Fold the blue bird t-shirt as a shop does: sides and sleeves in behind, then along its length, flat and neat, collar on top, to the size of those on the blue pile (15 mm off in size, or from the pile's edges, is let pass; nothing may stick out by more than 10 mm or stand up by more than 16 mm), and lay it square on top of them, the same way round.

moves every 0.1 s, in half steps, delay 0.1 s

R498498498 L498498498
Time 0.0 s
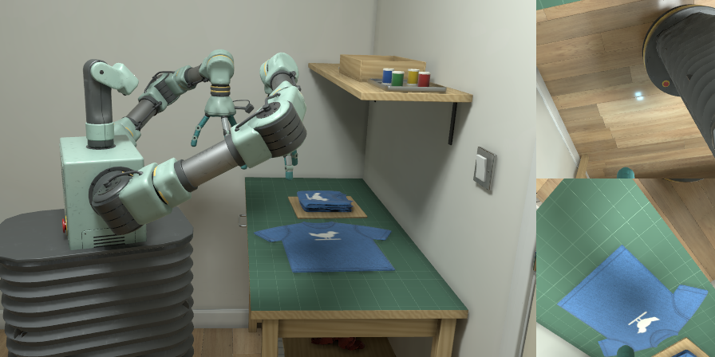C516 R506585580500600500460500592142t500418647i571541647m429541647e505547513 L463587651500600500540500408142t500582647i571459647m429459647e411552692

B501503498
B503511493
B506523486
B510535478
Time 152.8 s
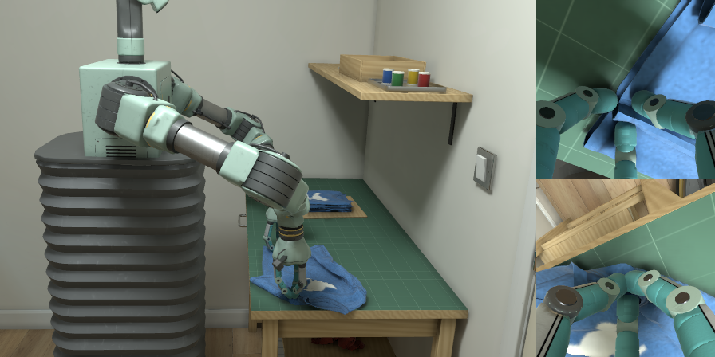C516 R519658552507600502439503579000t500495647i506502648m492506646e503567490 L511663631500600500591500459015t500513646i513492647m484491646e478582690

Lt500496500i496503500m503502501
Lt500496501i495503500m503502501
Lt500496501i495503500m503502501
Lt500495500i495503499m504502500
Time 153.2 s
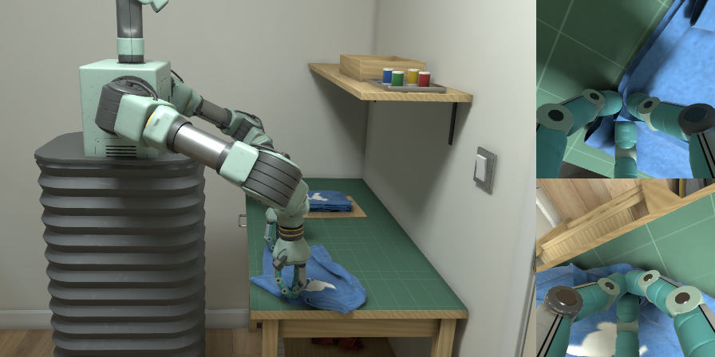C516 R519658552507600502439503579000t500495647i506502648m492506646e503567490 L511663630500600499591500459007t500509647i510494648m487493647e478582690

L496504501t500499499i494504499m505503500
Lt500500499i493504499m505503500
Li493504498m501501499
L498504502i492505498m500500499
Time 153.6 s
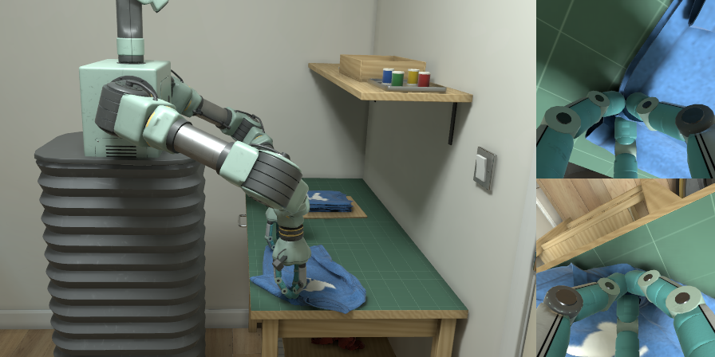C516 R519658552507600502439503579000t500495647i506502648m492506646e503567490 L511662631500600500591500459005t500510647i508496649m489494647e478582690

L498504502t500489495i485508491m513507493
Lt500480489i475514480m525513484
L496502499t500474482i468519469m533518474
Lt500475483
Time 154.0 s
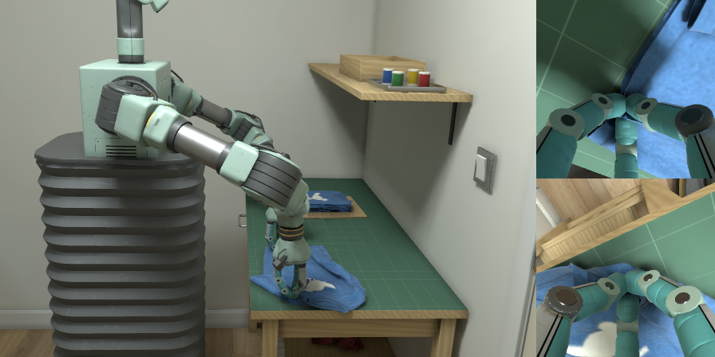C516 R519658552507600502439503579000t500495647i506502648m492506646e503567490 L511663631500600500591500459001t500508646i505497648m490495646e478582690

L496502499
L496502499m531517475
L496504497
hold
L497502495
hold
L497504495
hold
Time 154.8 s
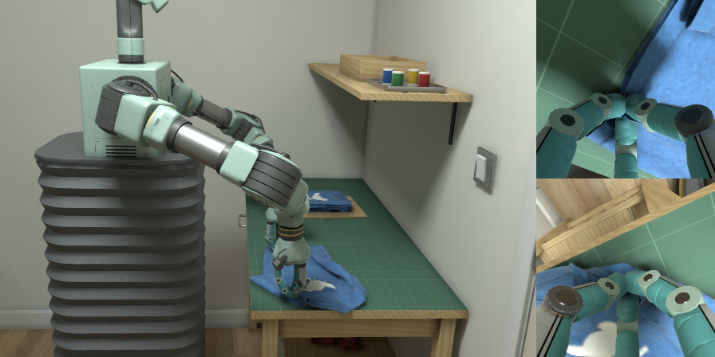C516 R519658552507600502439503579000t500495647i506502648m492506646e503567490 L511663630500600500591500459001t500507646i505496648m490495646e479582689

L497502495
L497502495
hold
L497502495
hold
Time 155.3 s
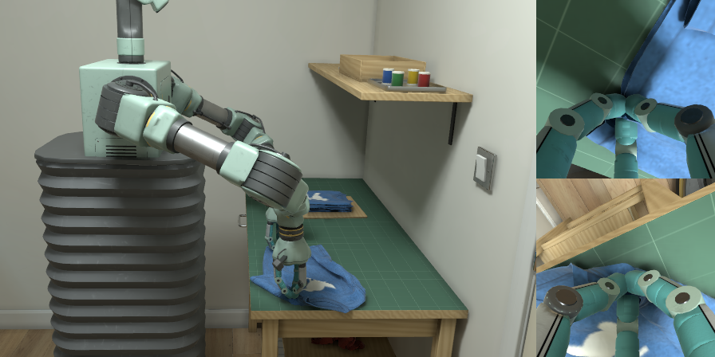C516 R519658552507600502439503579000t500495647i506502648m492506646e503567490 L511663630500600500591500459001t500507646i505496648m490495646e479582689

L497504495
L497502495
hold
hold
